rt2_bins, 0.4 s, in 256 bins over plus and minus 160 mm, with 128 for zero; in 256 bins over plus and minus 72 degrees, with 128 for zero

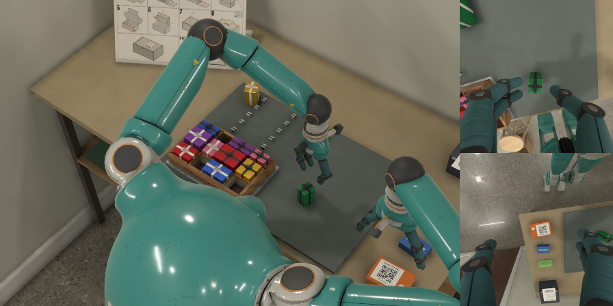R 301 -251 279, 0 0 -100, 0 100 0, 126, tips 0 -75 146, 12 74 147, -12 74 147. L 433 69 127, 0 0 -100, -26 -97 0, 43, tips 0 30 145, 12 -30 146, -12 -30 146. Base. Camera -485 -653 1620, 42 48 -77, 70 -72 -6

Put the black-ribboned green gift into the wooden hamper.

0 128 128 128 128 128 128 0 128 128 128 128 128 128 128 128 128 113 132 111 128 128 128 169 128 127 128 128 129 128 128 129 128 128 128 128
